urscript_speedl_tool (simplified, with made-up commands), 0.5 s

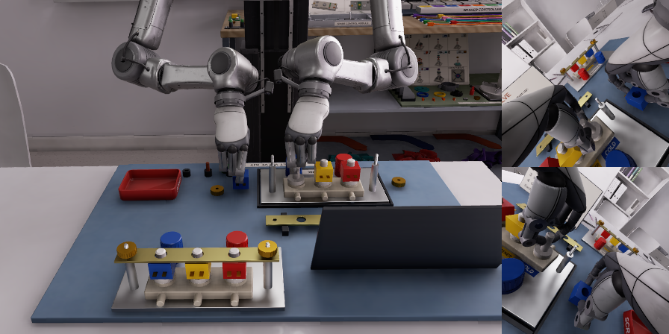R -35 473 819, 0 100 0, 0 0 -100, 17, tips 16 27 122, 18 73 124, 7 47 76, -11 43 68. L 86 444 791, 0 100 0, 30 0 95, 2, tips 18 -37 122, 19 -63 124, 7 -49 68, -11 -46 60. Base. Camera 518, -1 48 88, 100 2 0

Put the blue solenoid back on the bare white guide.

right: speedl(in_tool([-0.052, 0.031, -0.162, -0.01, -0.01, -0.46]), a=5)
right: rq_move(251)
right: set_thumb([-0.002, 0.000, 0.000])
right: set_index([0.000, 0.000, 0.000])
right: set_middle([0.000, 0.000, -0.009])
right: set_ring([0.000, 0.002, -0.009])
left: speedl(in_tool([0.000, 0.000, 0.000, 0.00, 0.00, 0.00]), a=5)
left: rq_move(255)
left: set_thumb([0.000, 0.000, 0.000])
left: set_index([0.000, 0.000, 0.000])
left: set_middle([0.000, 0.000, 0.000])
left: set_ring([0.000, 0.000, 0.000])
set_base([0.000, 0.000, 0.000])
